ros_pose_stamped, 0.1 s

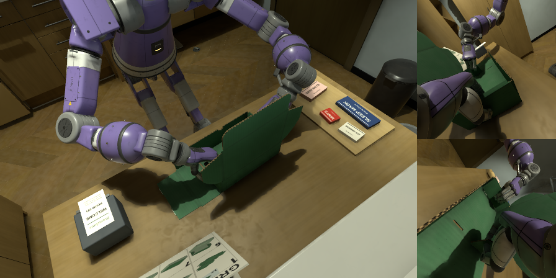R 541 -120 36, 42 0 -91, 3 100 2, 0, tips 17 35 106, 20 50 105, 7 45 63, -10 43 56. L 508 118 44, 0 -14 -99, -5 99 -14, 16, tips 13 -34 123, 16 -64 125, 4 -65 125, -12 -66 122. Base. Camera 874 -296 722, -53 29 -79, 58 81 -9
right_pose: {position: {x: 0.5407, y: -0.1203, z: 0.0359}, orientation: {x: 0.016, y: 0.976, z: 0.005, w: 0.216}}
right_gripper: {position: 0.0000}
right_thumb: {thumb_x: 0.0171, thumb_y: 0.0354, thumb_z: 0.1062}
right_index: {index_x: 0.0197, index_y: 0.0496, index_z: 0.1053}
right_middle: {middle_x: 0.0065, middle_y: 0.0454, middle_z: 0.0625}
right_ring: {ring_x: -0.0099, ring_y: 0.0431, ring_z: 0.0561}
left_pose: {position: {x: 0.5084, y: 0.1185, z: 0.0442}, orientation: {x: -0.024, y: 0.997, z: -0.068, w: 0.001}}
left_gripper: {position: 0.0158}
left_thumb: {thumb_x: 0.0128, thumb_y: -0.0339, thumb_z: 0.1226}
left_index: {index_x: 0.0158, index_y: -0.0641, index_z: 0.1250}
left_middle: {middle_x: 0.0036, middle_y: -0.0652, middle_z: 0.1251}
left_ring: {ring_x: -0.0122, ring_y: -0.0659, ring_z: 0.1216}
base: {forward: 0.0000, left: 0.0000, turn_left: 0.000}

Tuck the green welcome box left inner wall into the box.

right_pose: {position: {x: 0.5411, y: -0.1217, z: 0.0333}, orientation: {x: 0.017, y: 0.976, z: 0.003, w: 0.215}}
right_thumb: {thumb_x: 0.0208, thumb_y: 0.0546, thumb_z: 0.0960}
right_index: {index_x: 0.0249, index_y: 0.0317, index_z: 0.0884}
right_middle: {middle_x: 0.0065, middle_y: 0.0454, middle_z: 0.0634}
right_ring: {ring_x: -0.0099, ring_y: 0.0432, ring_z: 0.0561}
left_pose: {position: {x: 0.5085, y: 0.1187, z: 0.0432}, orientation: {x: -0.024, y: 0.998, z: -0.054, w: 0.001}}
left_gripper: {position: 0.0000}
left_thumb: {thumb_x: 0.0189, thumb_y: -0.0636, thumb_z: 0.1096}
left_index: {index_x: 0.0202, index_y: -0.0445, index_z: 0.1180}
left_middle: {middle_x: 0.0046, middle_y: -0.0562, middle_z: 0.1211}
left_ring: {ring_x: -0.0122, ring_y: -0.0603, ring_z: 0.1201}
